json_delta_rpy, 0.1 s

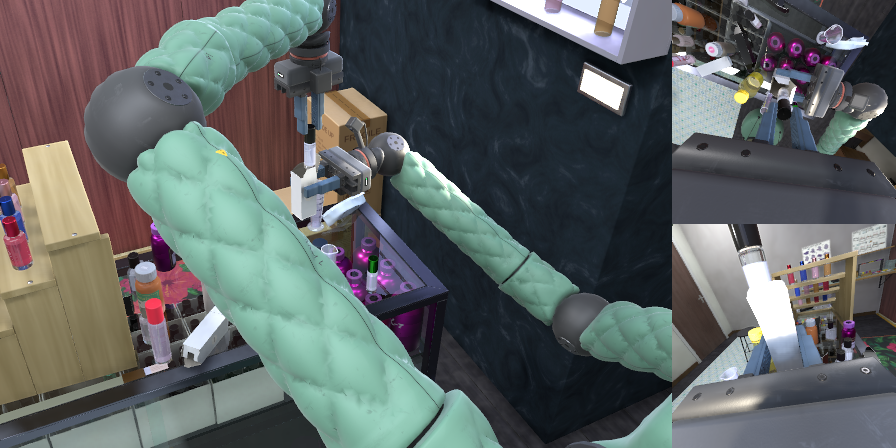R 886 91 219, -17 98 1, 98 17 0, 34. L 883 79 346, -1 0 -100, 17 -99 0, 20. Base. Camera -106 534 916, 72 -37 -59, -45 -89 2

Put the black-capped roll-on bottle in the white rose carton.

{"right": {"grip": 0.27}, "left": {"position": {"x": 2.7, "y": 1.1, "z": -0.3}, "grip": 0.12}}
